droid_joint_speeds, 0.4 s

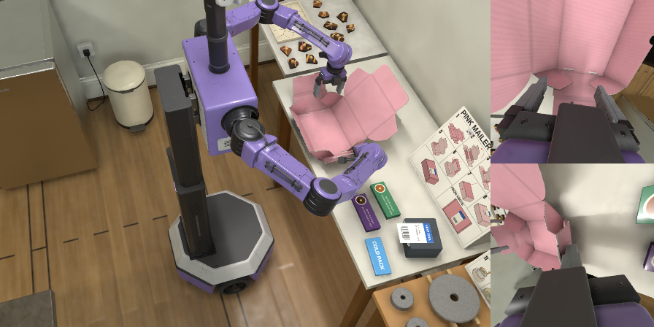R joints 81 64 76 99 -50 -53 30, 510 -211 103, 11 58 -81, 8 -82 -57, 0. L joints 83 31 83 85 -59 -99 -6, 525 120 120, -10 -1 -99, -99 -1 10, 94. Torso joints 830. Base. Camera -202 -1156 1626, 16 56 -82, 96 -29 -1

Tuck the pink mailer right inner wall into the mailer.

[-0.01, 0.00, 0.00, 0.00, 0.00, 0.01, -0.01, 1.00, -0.10, -0.05, 0.02, -0.23, 0.06, -0.04, -0.15, 0.00, 0.004, 0.000, 0.000, 0.000]
